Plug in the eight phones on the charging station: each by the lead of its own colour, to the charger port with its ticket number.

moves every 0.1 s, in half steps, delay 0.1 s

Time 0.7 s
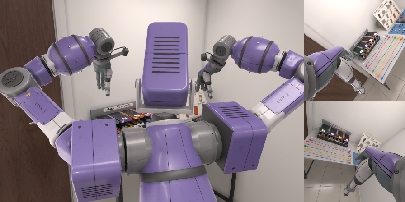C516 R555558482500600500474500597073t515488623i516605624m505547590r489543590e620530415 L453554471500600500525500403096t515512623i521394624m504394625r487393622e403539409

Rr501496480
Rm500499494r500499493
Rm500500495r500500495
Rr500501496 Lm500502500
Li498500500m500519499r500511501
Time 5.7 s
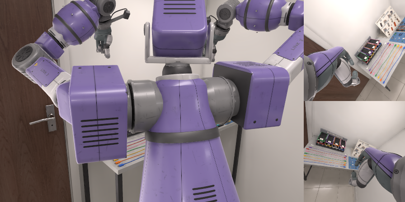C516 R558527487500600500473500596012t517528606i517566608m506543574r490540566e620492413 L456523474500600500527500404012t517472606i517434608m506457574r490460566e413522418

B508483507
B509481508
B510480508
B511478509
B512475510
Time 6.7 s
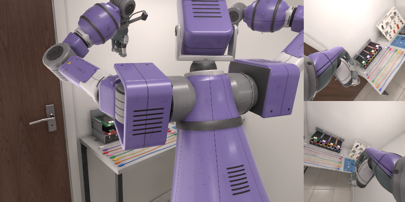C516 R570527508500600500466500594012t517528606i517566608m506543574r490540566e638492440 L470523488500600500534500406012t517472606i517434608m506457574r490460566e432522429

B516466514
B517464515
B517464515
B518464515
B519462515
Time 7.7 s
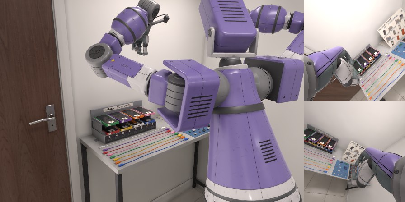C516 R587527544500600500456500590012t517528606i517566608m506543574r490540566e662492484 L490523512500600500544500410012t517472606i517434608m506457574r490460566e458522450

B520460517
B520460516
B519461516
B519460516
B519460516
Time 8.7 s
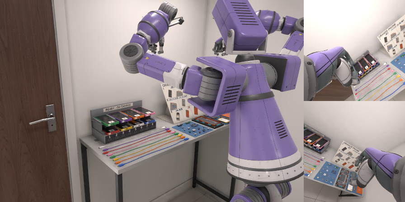C516 R600527585500600500445500583012t517528606i517566608m506543574r490540566e681492533 L507523542500600500555500416012t517472606i517434608m506457574r490460566e483522474

B516467514
B515467513
B514469512
B514471512
B514473511
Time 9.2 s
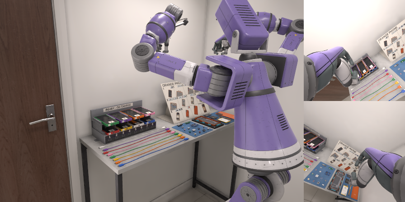C516 R604527601500600500441500581012t517528606i517566608m506543574r490540566e688492554 L513522553500600500559500419012t517472606i517434608m506457574r490460566e492522485

B512475510
B511476510
B510478509
B509480508
B508483507
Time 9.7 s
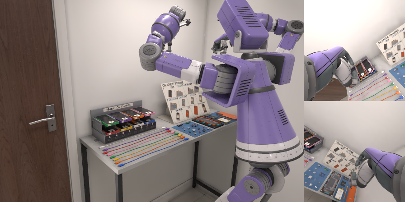C516 R606527612500600500438500579012t517528606i517566608m506543574r490540566e691492569 L517522561500600500561500421012t517472606i517434608m506457574r490460566e499522493

B507485506
B506487505
B505489504
B505491504
B504493503
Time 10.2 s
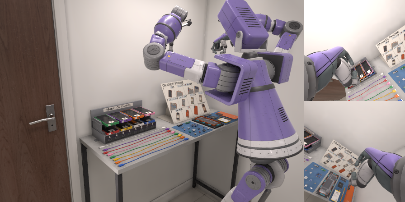C516 R607527619500600500437500577012t517528606i517566608m506543574r490540566e693492577 L519522566500600500563500422012t517472606i517434608m506457574r490460566e502522498

B502496502
hold
hold
hold
hold
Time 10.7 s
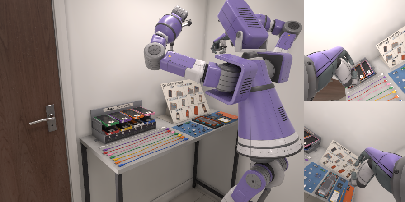C516 R607527619500600500437500577012t517528606i517566608m506543574r490540566e693492578 L519522566500600500563500423012t517472606i517434608m506457574r490460566e502522499

hold
L504528499501500498500e492506480
L510558495503500497500e485510457
L513580492506500494500e484514444
L516594491507500492500e485522444
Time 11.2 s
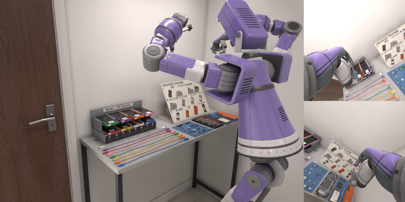C516 R607527619500600500437500577012t517528606i517566608m506543574r490540566e694492578 L521533566502600503563501423012t517472606i517434608m506457574r490460566e500524491

L518604491505500491500e485542457
L517602493505500491500e488552468
L517604493505500491500
L515600493505500491500
L515600493505500493500
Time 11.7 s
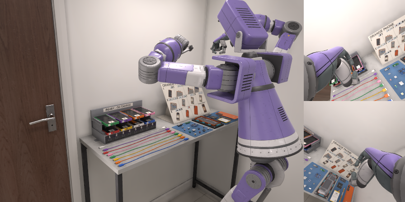C516 R607527620500600500437500577012t517528606i517566608m506543574r490540566e693492578 L526561564510599507563500423012t517472606i517434608m506457574r490460566e497537481

L517604493505500493500
L517604493507500492500
L518602491507500492500
L518600491505500493500
L517602493505498493500
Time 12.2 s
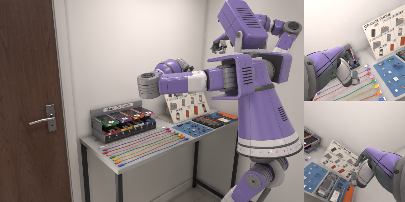C516 R607527619500600500437500577012t517528606i517566608m506543574r490540566e693492578 L531589562517598512563499423012t517472606i517434608m506457574r490460566e497552474

L517604493507498492500
L517602493507500492500
L516602491505500493500
L515600493505500493500e517542482
L515600494506500494500e518540485
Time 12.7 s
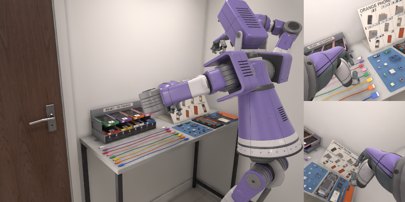C516 R607527619500600500437500577012t517528606i517566608m506543574r490540566e693492578 L536617560524596517563498423012t517472606i517434608m506457574r490460566e501566468

L510594497506500496500e517540487
L506590496503500497500e518538491
L503582497503500497500e517534495
L500562500
L500544500501498498500
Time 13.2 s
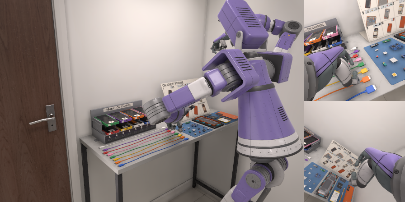C516 R607527620500600500437500577012t517528606i517566608m506543574r490540566e693492578 L538640560527594520563498422012t517472606i517434608m506457574r490460566e505576466

L500522500
L500508500
hold
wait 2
L502504501
L502508501500502500500
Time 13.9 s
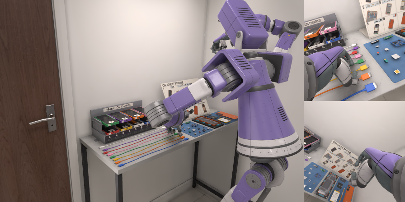C516 R607527620500600500437500577012t517528606i517566608m506543574r490540566e693492578 L538643560527594520564498423012t517472606i517434608m506457574r490460566e506577466

L503512499
L503510499
L504510501
L501510503
L502510501
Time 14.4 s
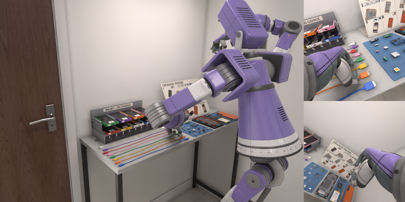C516 R607527619500600500437500577012t517528606i517566608m506543574r490540566e693492578 L538645560528594520563498422012t517472606i517434608m506457574r490460566e507579466

L500508500
L500506500
L500504500
L500504500
L500504500
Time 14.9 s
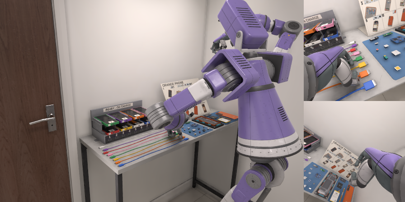C516 R607527619500600500437500577012t517528606i517566608m506543574r490540566e693492578 L538647560528594520563498422012t517472606i517434608m506457574r490460566e507580466

L500504500
L500506500
L500506500
L500500500
hold
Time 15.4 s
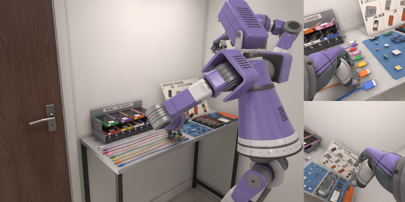C516 R607527619500600500437500577012t517528606i517566608m506543574r490540566e693492578 L538648560527594520563498422012t517472606i517434607m506457574r490460566e508580466

Lt500500501
hold
hold
hold
L506502506
L513502511
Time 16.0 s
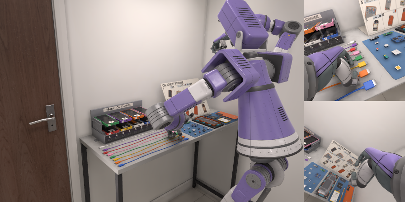C516 R607527619500600500437500577012t517528606i517566608m506543574r490540566e693492578 L538648560528594520563498422012t517472607i517434608m506457574r490460566e508580467

L516502514
L516504514502500501500
L517504512
L516504510
L510504508t500501500
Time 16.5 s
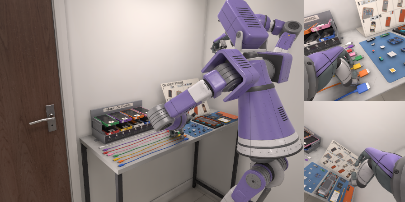C516 R607527619500600500437500577012t517528606i517566608m506543574r490540566e693492578 L542648563527594521563499422011t517472606i517434608m506457574r490460566e509583470

Li500501501
hold
hold
L503504499t500498500i500502500
Lt500497499i500503499
Lt501492498i502508497m500500497r500500497
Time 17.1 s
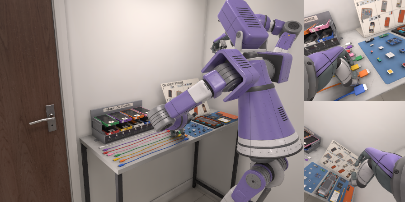C516 R607527619500600500437500577012t517528606i517566608m506543574r490540566e693492578 L543648564527594521563499422011t517472606i517435608m506457574r490460566e510584471

Lt501488496i502511495
Lm500500497r500500497
L500504500t500503502i499496502m500500502r500500503
Li499496502r500500503
Lt500505502i499495502
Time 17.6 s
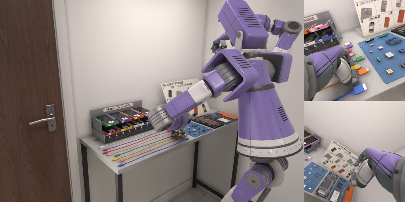C516 R607527619500600500437500577012t517528606i517566608m506543574r490540566e693492578 L543648564527594521563499422006t518468606i518438607m506457573r490460565e510584471

Lm500500501
Lt499503501i499496501
Lt499503501
Li499497501
Lt499501500i499499500
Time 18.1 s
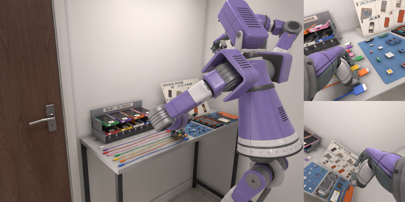C516 R607527619500600500437500577012t517528606i517566608m506543574r490540566e693492578 L543648564527594521563499422010t518471606i518435608m506457574r490460566e510584471

Lt500496499i501504499m500500499r500500499
Lt500492497i501508497m500500497r500500497
Lt501491497i502509497
Lm500500497r500500497
Li501505498m500500497r500500497
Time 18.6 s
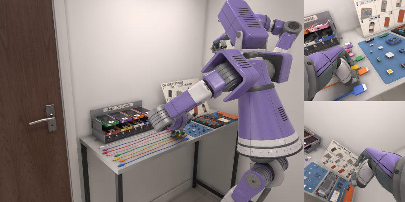C516 R607527619500600500437500577012t517528606i517566608m506543574r490540566e693492578 L543648564527594521563499422004t518467605i518439606m506457571r490460563e510584471

Li501506498m500500497
Lt500494498m500500497r500500497
Li501507498m500500497
Lm500500497r500499497
hold
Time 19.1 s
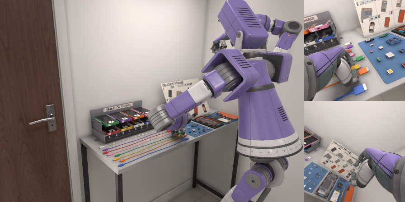C516 R607527619500600500437500577012t517528606i517566608m506543574r490540566e693492578 L543648564527594521563499423003t519466605i519439607m506457566r490459558e510584471

L501500498t500493497i501507497m500499498r500499498
L494482498499496497500
L482458496500490500500
L461440495500480500500t499495498i500505498m500499499r500499499
L443434493500470500500t500497499i500503499e481466489
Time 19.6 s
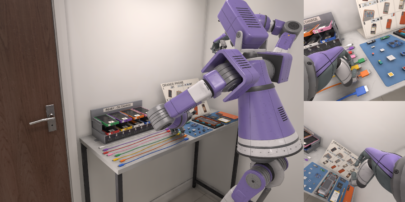C516 R607527620500600500437500577012t517528606i517566608m506543574r490540566e693492578 L541642564526594523567499426004t518466606i519439608m506456564r490458556e508581469

L433428492500462500500r500499500
L434430490500462500500t500497499i500504498m500500501r500500501
L434434490500464500500t500496499i501505498
L432438489500464500500t500497499i501504498
L432450483498462499500
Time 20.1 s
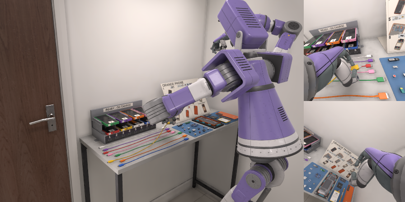C516 R607527619500600500437500577012t517528606i517566608m506543574r490540566e693492578 L520622561517594531590499456004t518466606i518439608m506455564r490457557e504572466

L430464476498462499500e491474489
L425484466499462502500r500500501e495476479
L423498461499464502500m500501501
L425508455500464500500
L423510452500462500500
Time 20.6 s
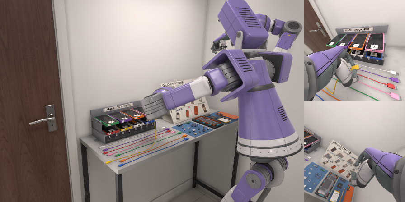C516 R607527619500600500437500577012t517528606i517566608m506543574r490540566e693491578 L502617554506594534599498486004t518466606i518439608m506456565r490457558e503567460

L420512451499462502500
L423512452499464502500
L423512452500464500500e499486485
L421514452500462500500
L421512454500462500500
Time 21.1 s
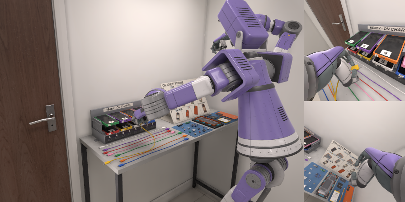C516 R607527619500600500437500577012t517528606i517566608m506543574r490540566e693492578 L478621539493594534597498525004t518466606i518439608m506456565r490457558e503564455

L421512454500462500500
L423516454499464502500
L423526459499464502500
L435542475500470500500
L446556492500478500500e500524536
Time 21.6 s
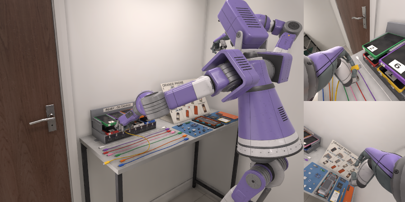C516 R607527619500600500437500577012t517528606i517566608m506543574r490540566e693492578 L458626529483594531585498553004t518466606i518439608m506456565r490457558e503566456

L459566503499484502500t500495498m500499499r500500499e502528543
L469564510499490502500i500505498
L478556509500492500500t501494497i501506497m500499498
L482540509500494500500t500493497i501507497r500500499
L490520505t501492496
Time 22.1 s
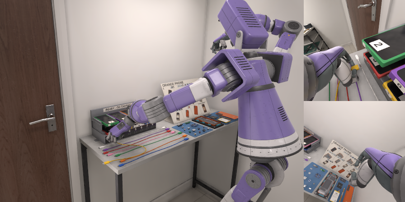C516 R607527620500600500437500577012t517528606i517566608m506543574r490540566e693491578 L448642530480594528577498563004t518466606i518439608m506455563r490457557e505574467

L497506501t500494497i501506497r500499499
Lt500496498i501504498
L502500501t500497498i501503498m500500501
Lm500501501r500501501
L494498504501500503500t500497499m500501502r500501502
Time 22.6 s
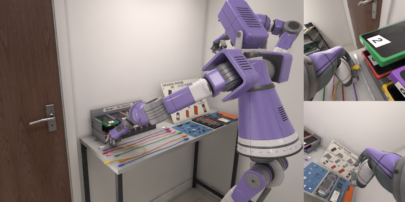C516 R607527619500600500437500577012t517528606i517566608m506543574r490540566e693491578 L448644530479594528577498564004t518466606i518439608m506455563r490456556e505574467

L490498509i500503499
L487498513503498503500
L488498511
L490498509
L493500508
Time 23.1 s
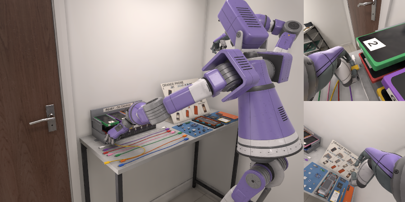C516 R607527620500600500437500577012t517528606i517566608m506543574r490540566e693491578 L445643533477593529577499564004t518466606i518439608m506456565r490457558e505575470

L495500507500496500500
L496500505500494500500
L498498506i501504498
L499500504t501496498i501505498m500500499
Lt501495498r500500499
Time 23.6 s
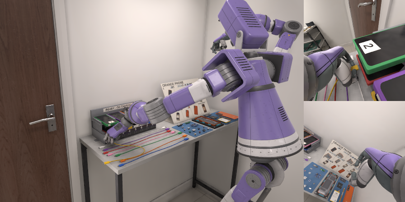C516 R607527619500600500437500577012t517528606i517566608m506543574r490540566e693491578 L444643534476593528575499566004t517466606i518439608m506456565r490457558e505576472

Lt501494497i501506497m500499498
Lt501493497i501507497
Lt502492497r500499499
hold
hold
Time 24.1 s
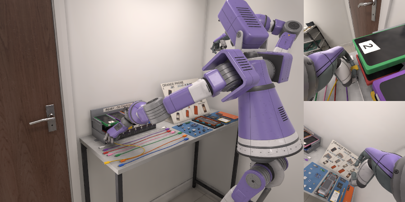C516 R607527619500600500437500577012t517528606i517566608m506543574r490540566e693491578 L444643534476593529575499566004t517466606i518439608m506455563r490457556e505576472

L499500504500498500500
L496500505500496500500
L496500505
hold
hold
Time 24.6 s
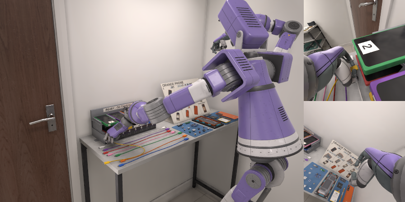C516 R607527619500600500437500577012t517528606i517566608m506543574r490540566e693491578 L444643534476593528574499568004t517466606i518439608m506455563r490456556e505576473

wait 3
Lt502491495i502509495
L497500503500498500500t503485492i503515492m500500501r500501500
L496500505t503482490i504517490
L495500507500498500500m500501500
L495500507502496501500i504518489m500500499
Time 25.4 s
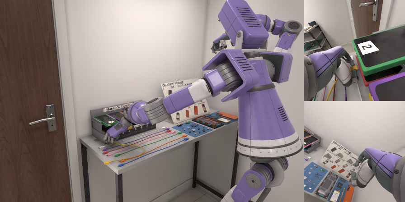C516 R607527619500600500437500577012t517528606i517566608m506543574r490540566e693491578 L444643534475593528573499569004t517466606i518439608m506455564r490457556e505576474

Lr500499500
L495500509
L495500509500500500500
hold
L499500504
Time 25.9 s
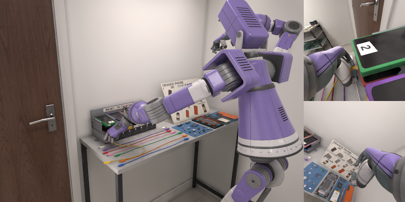C516 R607527619500600500437500577012t517528606i517566608m506543574r490540566e694491578 L443643535474593528571499570004t517466606i518440608m506455563r490456556e505576475

hold
hold
L507500492499506497500t503481488
L514502484497512497500
L514508479497512497500t501482490i503515491
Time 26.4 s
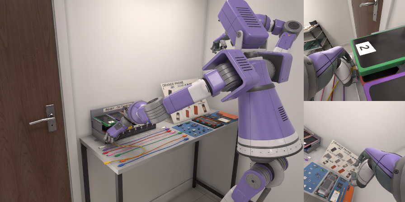C516 R607527620500600500437500577012t517528606i517566608m506543574r490540566e693491578 L444643534476593528573498568004t519466607i518440608m506455563r490456556e505576472

L512516483497510497500t500487493i502511494m500500499r500500499
L507522492t500491495i501508496
L501522498
L500514500
Lt501490495m500500501
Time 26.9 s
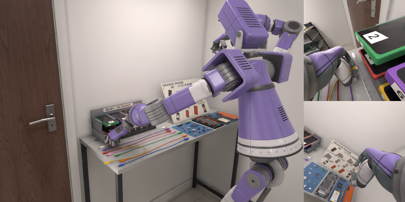C516 R607527619500600500437500577012t517528606i517566608m506543574r490540566e693491578 L446647532479594528577499564004t518466606i518440608m506455562r490456555e506577470

L502508501t501488493i502510495
L502508501t501486492i502512494
Lt501484491i503514493r500500501
Lt501482490i503515492
Lt501481489i502517491
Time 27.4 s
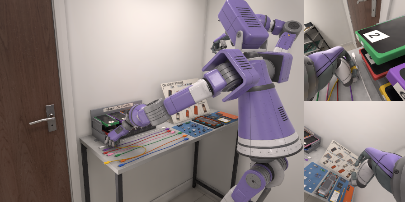C516 R607527619500600500437500577012t517528606i517566608m506543574r490540566e693491578 L446647532479594528577498564004t519466606i523440608m506455563r490456556e506577470

hold
Lt502491496i501508496
L502510501t501500500i505501499
Lt500501500i505500499
Lt500502500i503498500
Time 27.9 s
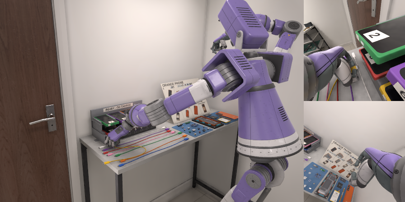C516 R607527619500600500437500577012t517528606i517566608m506543574r490540566e693491578 L446647532479594528577499564004t519466606i521440607m506455563r490456556e506577470

Lt500503501
Li500498501m500500501r500501501
Lm500501502
Lt499501500i499499500
Lm500500501
